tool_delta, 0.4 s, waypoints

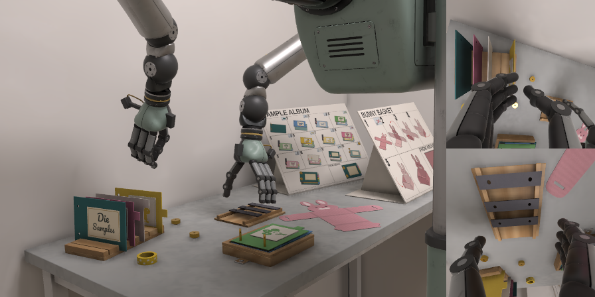R 50 307 1274, -13 98 -17, 74 -3 -68, 124, tips 0 -72 145, 23 70 147, 0 70 147, -23 70 147. L -184 180 1178, -20 92 34, 54 -18 82, 9, tips 0 14 144, 23 -13 146, 0 -12 146, -23 -13 147. Base. Camera 376, -1 14 99, 100 4 0

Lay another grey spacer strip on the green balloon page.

R507491500500500500501t500501500i500499500m500499500r500500500 L500500500501500499501t500500500i500501500m500501500r500500500 B500500500
